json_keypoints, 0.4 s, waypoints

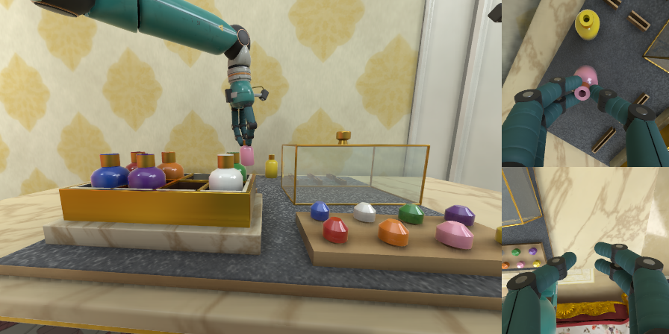R 455 -377 1018, -2 -1 -100, 0 -100 1, 21, tips 0 -19 145, 12 19 146, -12 19 147. L 654 62 928, 14 -9 -99, -85 -52 -7, 7, tips 0 12 145, 12 -12 146, -12 -13 147. Base. Head 5 8. Camera 182 8 918, 99 9 -14, 9 -100 0
{"right": {"points": [456.5, -375.9, 1138.4, 454.5, -356.8, 1018.1, 454.5, -398.1, 1018.7], "thumb": [0.0, -19.4, 145.0], "index": [11.5, 19.0, 146.4], "middle": [-11.5, 18.9, 146.9]}, "left": {"points": [637.4, 73.1, 1046.3, 642.2, 54.9, 927.0, 665.5, 69.2, 929.0], "thumb": [0.0, 12.1, 145.0], "index": [11.5, -11.9, 145.7], "middle": [-11.5, -12.8, 146.6]}, "base": [0.0, 0.0, 0.000], "head": [0.087, 0.140]}

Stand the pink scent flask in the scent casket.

{"right": {"points": [456.6, -375.3, 1138.3, 454.7, -356.3, 1018.1, 454.7, -397.6, 1018.6], "thumb": [0.0, -19.5, 144.9], "index": [11.5, 19.1, 146.4], "middle": [-11.5, 19.0, 146.8]}, "left": {"points": [545.7, 84.9, 1072.9, 554.8, 68.8, 953.9, 571.8, 79.2, 955.5], "thumb": [0.0, 1.8, 140.4], "index": [11.5, -4.8, 142.9], "middle": [-11.5, -2.5, 142.6]}, "base": [0.0, -0.1, 0.000], "head": [0.086, 0.139]}
